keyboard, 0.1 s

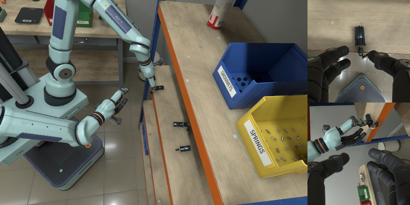R -52 673 494, 47 24 85, -24 96 -14, 38, tips 0 -31 177, 15 30 178, -15 29 178. L 99 747 658, 33 94 8, 25 -1 -97, 38, tips 0 31 176, 15 -29 178, -15 -29 178. Camera 810, 12 82 57, 99 -14 0

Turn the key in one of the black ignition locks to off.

R> d5 f1 w6 i2 e1 j3 x1 L> d6 f1
